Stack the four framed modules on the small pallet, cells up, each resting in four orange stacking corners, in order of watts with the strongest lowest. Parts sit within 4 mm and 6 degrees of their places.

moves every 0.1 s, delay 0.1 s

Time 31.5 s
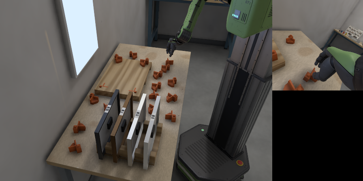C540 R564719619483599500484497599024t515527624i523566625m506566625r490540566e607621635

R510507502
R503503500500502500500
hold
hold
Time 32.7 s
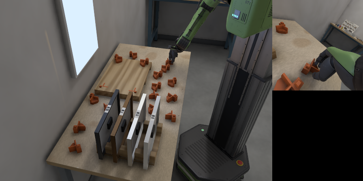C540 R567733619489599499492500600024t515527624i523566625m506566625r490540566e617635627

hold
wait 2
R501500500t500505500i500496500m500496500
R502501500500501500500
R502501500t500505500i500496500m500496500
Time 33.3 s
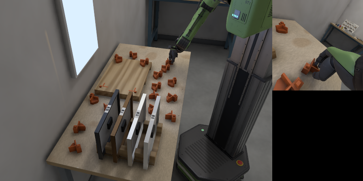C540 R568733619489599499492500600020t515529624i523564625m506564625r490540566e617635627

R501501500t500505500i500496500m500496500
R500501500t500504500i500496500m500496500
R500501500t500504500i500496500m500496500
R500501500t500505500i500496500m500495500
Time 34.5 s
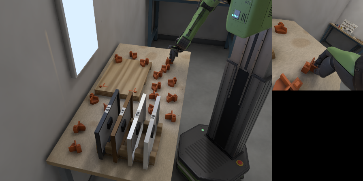C540 R568731619489599500493499600002t515539624i524556625m507556625r490540563e618635627

R479468505505489501500
R464469497505483500500r500501497
R455471486505478499500
R454474472503476499500
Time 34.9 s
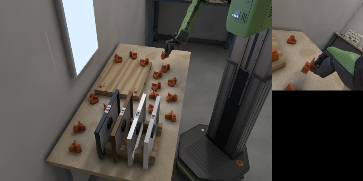C540 R556718619487599505473492596002t515539624i524556625m506556625r490541559e607624633

R459478460500477498500m500491496r500501497
R464481452498478499500
R469483449497480499500
R471484448497482499500
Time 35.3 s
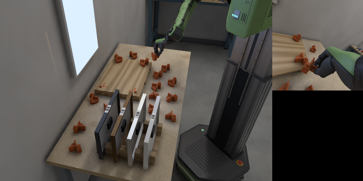C540 R539709601488599500442493581002t515539624i524556625m506556625r490542556e595623633

R471486447497483500500
R470487446496483500500
R470487446497484501500
R469488447498484501500
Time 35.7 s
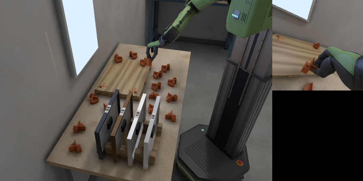C540 R528704580490599494425497566002t515539624i524556625m506556625r490542556e595638624

R468490448498484500500
R467491449499484500500
R468492451500485500500
R473493456500486499500
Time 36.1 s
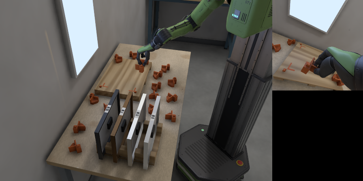C540 R512699554493599489410498544002t515539624i524556625m506556625r490542556e591656605

R477495463501487499500
R483497473501490499500
R488498482501493499500
R494499491
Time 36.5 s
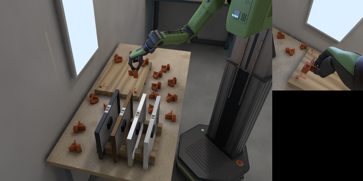C540 R503697539497599490404500528002t515539624i524556625m506556625r490542556e584665587

R499499497
hold
hold
R500500500
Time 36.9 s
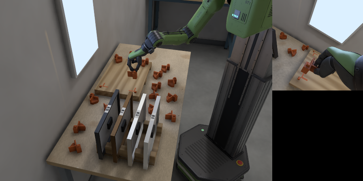C540 R502697538497599490403500526002t515539624i524556625m506556625r490542556e583665584

hold
R500502500t502518493m499490495r500501500
R500509500e500509501
R500517500e500518501
R500523500e501522500
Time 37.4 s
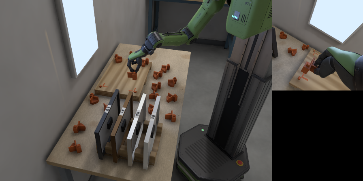C540 R502699538497599490403500526002t515539624i524556625m506556625r490543556e583667584

R500524499e501521500
R501523499e501521500
R501516499e499520501
R500507500e499512501
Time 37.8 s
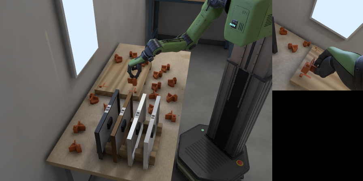C540 R502710538497599490403500526002t515539624i524556625m505556625r490543556e583676584

hold
hold
Ri498489495
hold
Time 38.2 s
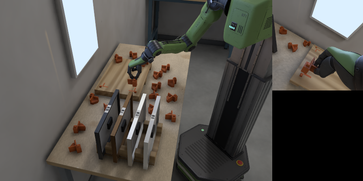C540 R502711538497599490403500526002t515539624i524556625m505556625r490543556e583679584

hold
R500500506500501501500
R500500514501503502500
R501499525501505503500
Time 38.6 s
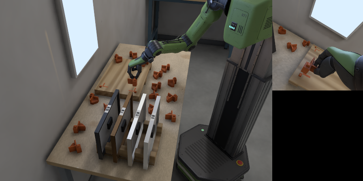C540 R502711539496599490404499527002t515539624i524555625m505556625r490543556e583679585

R501499534502508504500
R501499537502509504500
R500499536502508504500
R500499529502506503500
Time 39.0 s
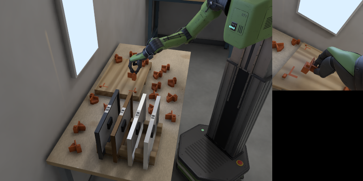C540 R502711554489599494408493538002t515539624i524555625m505556625r490543556e584673597

R500500521501505502500
R500500512
hold
R500500501
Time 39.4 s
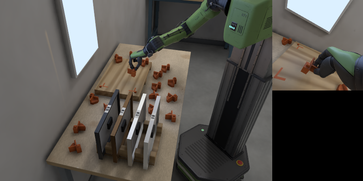C540 R502711562486599496410489543002t515539624i524555625m505556625r490543556e584667606

R500500500500500500500
hold
B498500508
B495500525
B491500544
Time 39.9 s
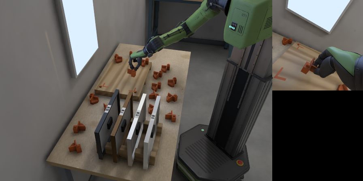C540 R501711561486599495410489542002t515539624i524555625m505556625r490543556e584667606

R500499498 B489499556
B489499558
B490499549
B493500532
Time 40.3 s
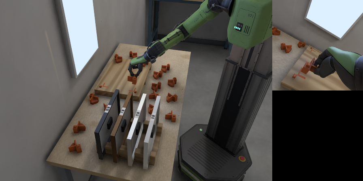C540 R502711541487599494405489528002t515539624i524555625m505556625r490543556e578667599

R500500501
R500500502
hold
hold
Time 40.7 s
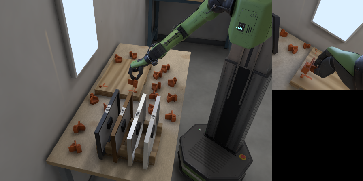C540 R502711536487599493404489524002t515539624i524555625m505556625r490543556e575667596

hold
hold
hold
hold
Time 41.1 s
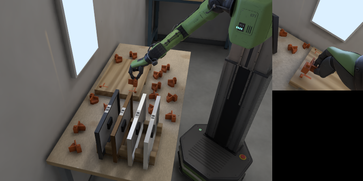C540 R503711537487599493404489525002t515539624i524555625m505556625r490543556e575667596

R500505501501501498500
R500509502501502497500
R500507501501502498500
R500503500
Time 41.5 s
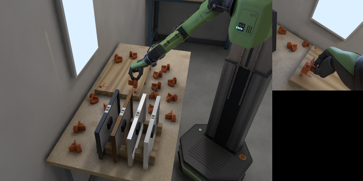C540 R503713538490599495404491526002t515539624i524555625m505556625r490543556e576668595

hold
R500500500
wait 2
R500508500499500499500
R499515500499499499500
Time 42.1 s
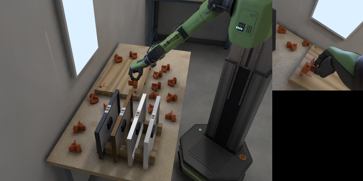C540 R503714538490599495404492527002t515539624i524555625m505556625r490543556e576669594

R499516500499499498500
R500512500
R500509500
R500508500499500499500
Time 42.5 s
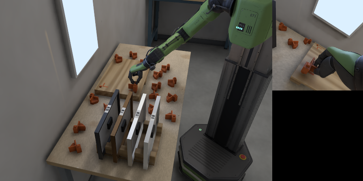C540 R502719538492599494404494526002t515539624i524555625m505556625r490543556e577671593

R500507499
R500506499
hold
R501501499500500500500
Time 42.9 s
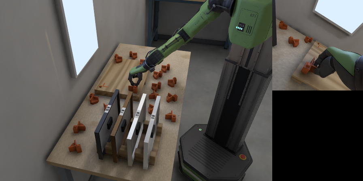C540 R502723537494600492404496526002t515539624i524555625m505556625r490543556e578672592

Rt501518493i497488495m500490495
hold
R500500500
hold
Rt501509497i498494498m500495498
R500499500t500501500i500501500m499500500
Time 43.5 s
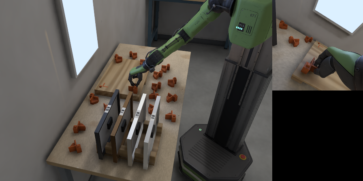C540 R502724537494600492403496526002t515539624i524555625m506556625r490543556e578672592

R500498500t500499500i500502500m500502500
Rt500498500i501503500m500503500
R501494500t500497500i500503500m500504500
R501486499501500501500t500492500i500507500m500507500r500499502
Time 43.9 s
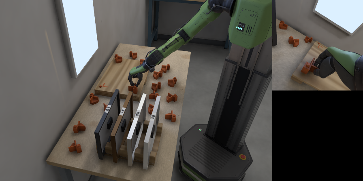C540 R502723537494599492404496526006t515536625i524558625m506558625r490543556e578672592

R494480499503500502500t500492500i500507500m500507500r500498506
R483478497504500502500r500497507
R469482494506500501500r500498506
R455490491507499499500r500499504
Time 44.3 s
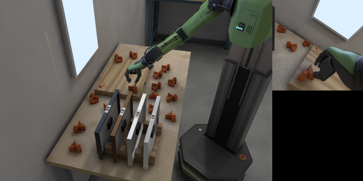C540 R497714537491600497404492526022t515528624i524565625m506566625r490540562e574670591

R451496491506499497500t500499500
R456499494505498497500r500500502
R466500497504498498500
R477502499502498498500
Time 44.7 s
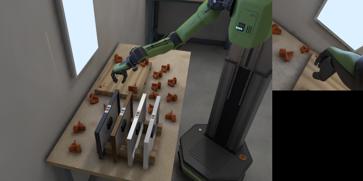C540 R478713534495600506403494523023t515527624i524566625m506566625r490540566e563670575

R487503500501499499500
hold
hold
hold
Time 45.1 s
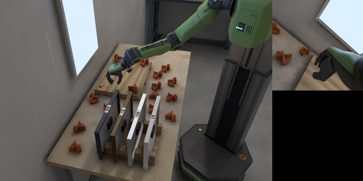C540 R473714533497600507403495522023t515527624i524566625m506566625r490540566e559669569

hold
hold
B508500503
B521500509
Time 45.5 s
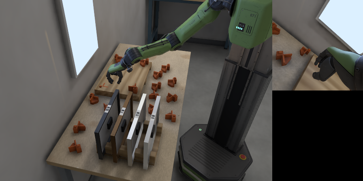C540 R473714533496600507403495522023t515527624i524566625m506566625r490540566e559669570

B535500511
B547500512
B555500516
B558500519
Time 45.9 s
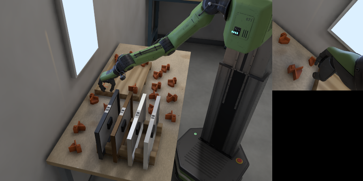C540 R461714512496600507402495517023t515527624i524566625m506566625r490540566e547669555

B557500520
B552500519
B544500517
B532500513
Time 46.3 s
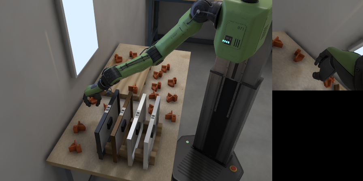C540 R446714483496600507401495511023t515527624i524566625m506566625r490540566e529669531

B517500507
hold
hold
hold
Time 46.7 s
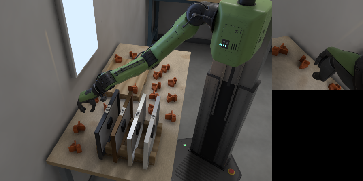C540 R442714475496600507401495509023t515527624i524566625m506566625r490540566e523669522

hold
hold
hold
hold
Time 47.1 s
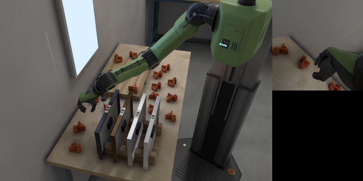C540 R443714475496600507401495509023t515527624i524566625m506566625r490540566e523669522

hold
hold
hold
R494502498
